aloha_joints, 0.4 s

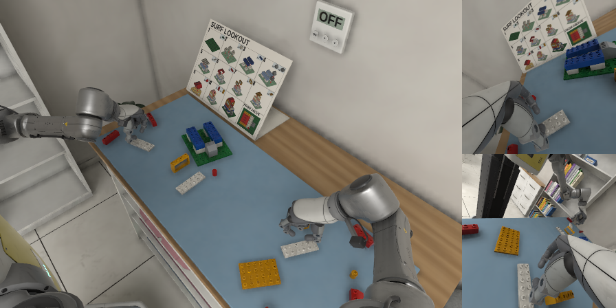R joints 72 69 -92 73 -40 74 71, 590 -326 867, 0 0 -100, -36 93 0, 11, tips 16 31 122, 18 70 124, 7 47 80, -11 44 71. L joints 25 57 -37 134 26 -95 75, 551 297 857, 1 0 -100, -96 -28 -1, 11, tips 16 -31 122, 18 -70 124, 7 -47 80, -11 -44 72. Torso joints 658. Base. Camera 182 -453 1585, 51 46 -73, 66 -75 0
[0.445, 0.995, -0.648, 2.344, 0.454, -1.662, 1.317, 0.11, 0.016, -0.031, 0.122, 0.018, -0.070, 0.124, 0.007, -0.047, 0.080, -0.011, -0.044, 0.072, 1.261, 1.209, -1.608, 1.283, -0.703, 1.283, 1.246, 0.11, 0.016, 0.031, 0.122, 0.018, 0.070, 0.124, 0.007, 0.047, 0.080, -0.011, 0.044, 0.071, 0.658, 0.000, 0.000, 0.000]

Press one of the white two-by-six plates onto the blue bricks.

[0.445, 0.995, -0.649, 2.344, 0.454, -1.662, 1.317, 0.11, 0.016, -0.031, 0.122, 0.018, -0.070, 0.124, 0.007, -0.047, 0.081, -0.011, -0.044, 0.072, 1.222, 1.298, -1.597, 1.400, -0.677, 1.060, 1.478, 0.10, 0.017, 0.032, 0.123, 0.018, 0.070, 0.124, 0.007, 0.047, 0.080, -0.011, 0.043, 0.071, 0.658, 0.000, 0.000, 0.000]
